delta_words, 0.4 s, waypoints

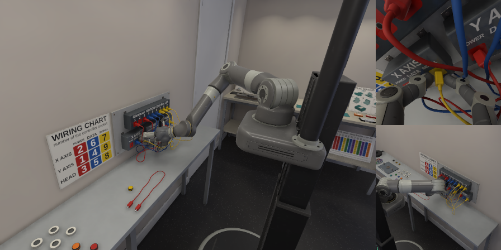R -223 573 1031, -88 41 22, 45 61 65, 18, tips 0 -21 176, 30 124 157, 0 20 178, -30 128 154. Base. Camera 1523, 2 41 91, 100 -6 0

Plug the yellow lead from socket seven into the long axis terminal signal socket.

R right 19 near 9 ccw 2 open 2t500498500i500501499m500500500r500503498 B500500500
